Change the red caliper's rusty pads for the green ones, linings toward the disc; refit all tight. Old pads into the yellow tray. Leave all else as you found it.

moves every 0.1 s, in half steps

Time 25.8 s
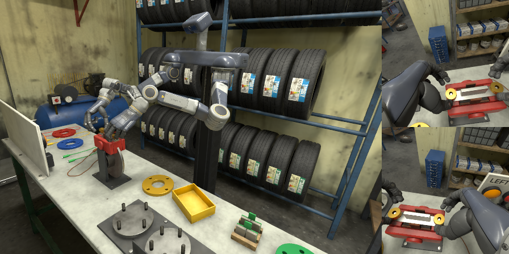C520 R393588463531588464424500435035t517520625i524570625m507570625r490540566l479539559e404569572 L417588443458589520543499590037t509482624i524430625m506430625r490460566l479461559e527565455

R494498550t496507499 L478500546t508494500
R527500540t499502500 L503500550t506494500
R544500507 L535498524t501498500
R546496472e503494473 L555496491t499500500e546508496
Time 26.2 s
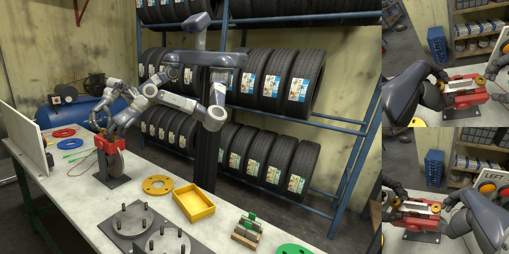C520 R396588468530588464423500436032t515524624i523571625m507570625r490540566l479539559e405573577 L418588450458588520543500590035t516476624i524430625m507422627r490460566l479461559e526567456

R547496455e503484459 L564500473e552506495
R550498449e506486454 L560500471m499511498e546506498
R517498457i500494499e505482461 L530498462
R478498469i500499500e499478472 L491496459i499505499m500501500
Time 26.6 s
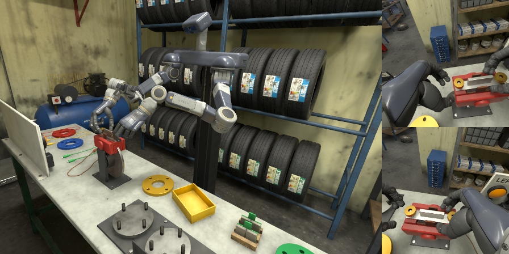C520 R401588458531588465424500435032t515524624i524570625m507571625r490540566l479539559e405569569 L427588441458588520543500590031t515476624i524430625m506431625r490460566l479461559e535568455

R453498498 L462498480i500501500
R454500526 L447502509
R461500543 L449500523i500499500m500499500
R468498550 L461496531t503499500
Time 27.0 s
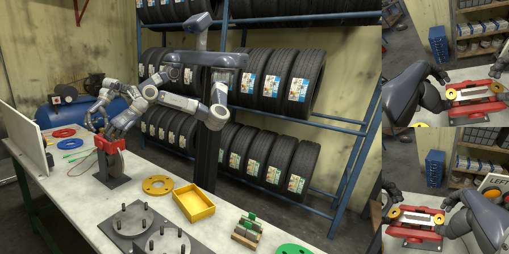C520 R393588463531588464424500435035t516520625i524570626m507570625r490540566l479539559e404569572 L417588442458589520543499590037t508482624i524430625m506430625r490460566l479461559e527565455

R494498550t496507499 L478500546t508495500
R527500540t499502499 L503500550t507493500e499506504
R542500507 L533500525t501498500e526508500
R546498472t501499500 L555496491e544510496
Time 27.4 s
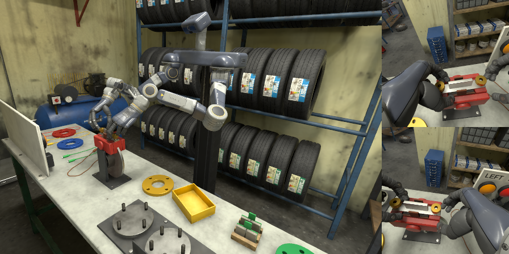C520 R396588468530588464423500436032t514524624i524571626m507570625r490540566l479539559e405572578 L418588450458588520543501590035t516476624i524430625m508422627r490460566l479461559e526566456

R547498455 L565500475t499501500e552512497
R550498449 L560500471t499501500m498510498
R517496457i500494499e502478463 L530498462i498508499m499506498
R475496472i500499499m500495499e496474474 L491496459m500501500
